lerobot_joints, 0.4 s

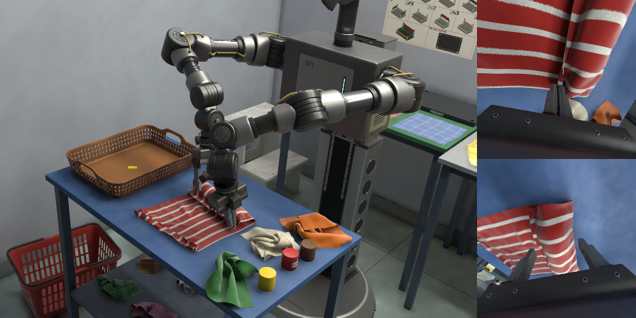R joints 99 26 -116 109 -51 -7 88, 522 -123 64, 17 24 -96, -98 13 -14, 82. L joints 93 -14 -132 42 -69 42 51, 590 39 37, -21 3 -98, -97 13 21, 2. Torso joints 703. Base. Camera 1591 919 947, -67 -58 -47, -68 73 7
{"right_j1.pos": 99.0, "right_j2.pos": 25.5, "right_j3.pos": -116.0, "right_j4.pos": 109.1, "right_j5.pos": -51.3, "right_j6.pos": -6.9, "right_j7.pos": 87.7, "right_grip.pos": 74, "left_j1.pos": 93.0, "left_j2.pos": -13.8, "left_j3.pos": -132.4, "left_j4.pos": 42.3, "left_j5.pos": -68.7, "left_j6.pos": 42.3, "left_j7.pos": 51.2, "left_grip.pos": 2, "t1.pos": 703.0, "forward.pos": 0.0, "left.pos": 0.0, "turn_left.pos": 0.0}

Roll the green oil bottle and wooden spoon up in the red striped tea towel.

{"right_j1.pos": 96.4, "right_j2.pos": 25.3, "right_j3.pos": -116.6, "right_j4.pos": 107.1, "right_j5.pos": -50.0, "right_j6.pos": -8.5, "right_j7.pos": 85.6, "right_grip.pos": 74, "left_j1.pos": 93.0, "left_j2.pos": -13.8, "left_j3.pos": -132.5, "left_j4.pos": 42.3, "left_j5.pos": -68.7, "left_j6.pos": 42.4, "left_j7.pos": 51.1, "left_grip.pos": 3, "t1.pos": 703.0, "forward.pos": 0.1, "left.pos": 0.0, "turn_left.pos": 0.0}
